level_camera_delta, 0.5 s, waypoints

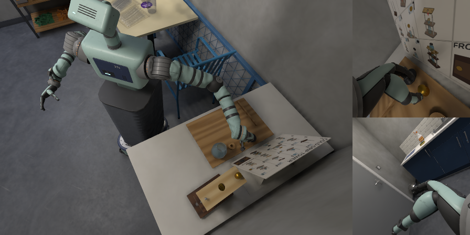R -680 917 574, 48 10 -87, -85 27 -44, 81, tips 13 -10 103, 18 89 104, 3 90 105. L 438 1057 418, 0 100 0, -94 0 -34, 34, tips 13 -16 104, 20 -62 105, 6 -62 105. Base. Camera 1115, 2 88 48, 100 -3 0

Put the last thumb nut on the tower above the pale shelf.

R500500500500500500500 L500523500500500500491t500495500i500504500m500505500 B500500500
